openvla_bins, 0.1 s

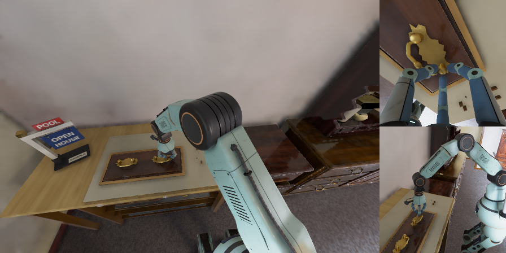R -127 170 753, 1 70 72, 85 -38 36, 22, tips 0 -19 147, 17 9 146, -15 9 146. Base. Camera 724, 0 -69 -72

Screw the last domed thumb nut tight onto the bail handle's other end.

128 128 128 129 106 105 40 128 128 128 128 128 128 128 128 128 128 128 128
